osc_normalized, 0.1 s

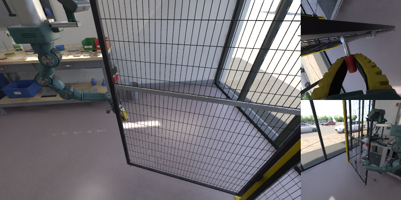R 405 -84 693, 50 -44 -74, -71 28 -65, 15. Base. Camera 555 -892 1474, 6 80 -59, 100 -8 -2

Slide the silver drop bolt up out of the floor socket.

[0.045, 0.093, -0.032, 0.006, -0.001, -0.025, 0.91, 0.000, 0.000, 0.000]
